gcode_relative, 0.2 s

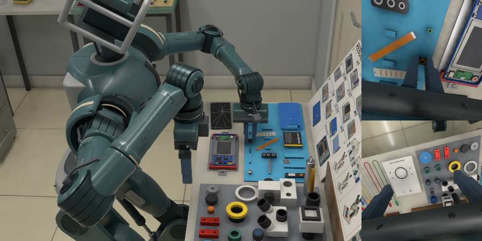R 270 -306 327, 0 0 -100, -1 100 0, 110. L 406 184 27, 0 0 -100, -100 0 0, 13. Base. Camera 397 -1193 1061, -13 81 -57, 99 11 -6

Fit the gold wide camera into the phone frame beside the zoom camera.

T2 G91 G1 X0.0 Y0.0 Z0.0 A0.0 B0.0 C0.0 S11.0
